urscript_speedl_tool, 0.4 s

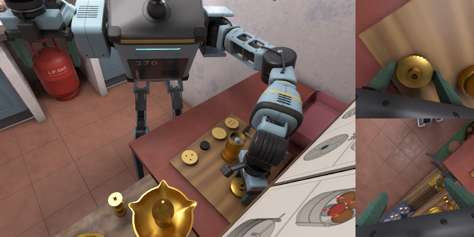R -313 304 469, 0 100 0, 99 0 11, 110. L 226 599 271, -1 100 -1, -2 1 100, 74. Base. Camera 628, 3 74 68, 100 -5 0

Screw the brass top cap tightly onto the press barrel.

speedl(in_tool([0.000, 0.000, 0.000, 0.00, 0.00, 0.00]), a=5) # right
rq_move(0) # right
speedl(in_tool([0.002, 0.001, -0.018, 0.00, 0.00, 0.00]), a=5) # left
rq_move(124) # left
set_base([0.000, 0.000, 0.000])
